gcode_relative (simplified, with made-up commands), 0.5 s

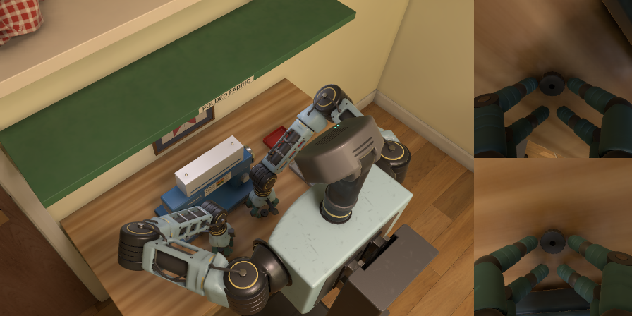R 358 -102 18, 1 -6 -100, 20 98 -5, 32, tips 18 -24 131, 19 24 131, -19 12 127, -19 -13 127. L 327 91 18, -13 -9 -99, 68 -74 -2, 32, tips 19 23 130, 19 -25 131, -19 -12 127, -19 12 127. Base. Camera -141 444 1349, 44 -38 -81, -65 -76 0

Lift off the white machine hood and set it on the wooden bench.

T1 G91 G1 X-9.5 Y-29.3 Z80.3 A0.3 B-0.8 C-38.0 S44.5
T1 M100 (thumb) 0.1 1.1 0.8
T1 M100 (index) 0.0 -2.3 0.3
T1 M100 (middle) 0.0 5.1 2.4
T1 M100 (ring) 0.0 -5.3 1.8
T2 G91 G1 X2.9 Y-1.4 Z70.3 A2.0 B-0.2 C-12.5 S75.1
T2 M100 (thumb) 0.0 13.9 0.5
T2 M100 (index) 0.0 -12.2 0.0
T2 M100 (middle) 0.0 -19.7 1.9
T2 M100 (ring) 0.0 20.2 2.4
